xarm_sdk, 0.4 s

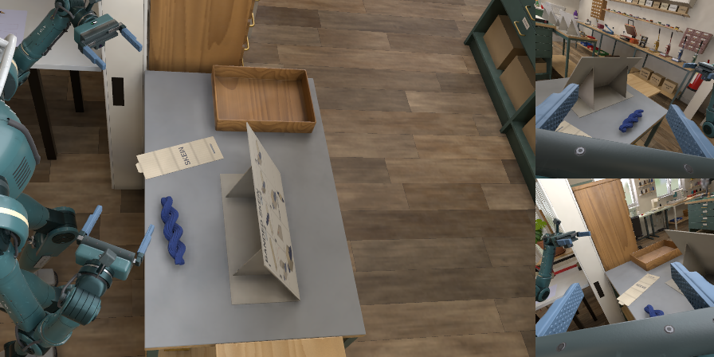R 334 -233 331, 52 85 -7, 85 -52 -5, 110. L 392 258 332, 52 -85 -7, -85 -53 5, 110. Base. Camera 276 -816 1448, 30 47 -83, 94 -27 19
right.set_servo_cartesian([333.7, -233.2, 330.9, -146.0, -85.1, 24.8])
right.set_gripper_position(850)
left.set_servo_cartesian([392.0, 257.8, 332.0, 142.9, -85.0, -21.2])
left.set_gripper_position(850)
base.move(0.0, 0.0, 0.0)

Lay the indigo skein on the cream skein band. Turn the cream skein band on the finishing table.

right.set_servo_cartesian([333.1, -233.4, 331.1, -146.1, -85.2, 24.9])
left.set_servo_cartesian([391.3, 257.7, 332.6, 143.3, -85.0, -21.5])
base.move(8.2, 8.4, -1.7)
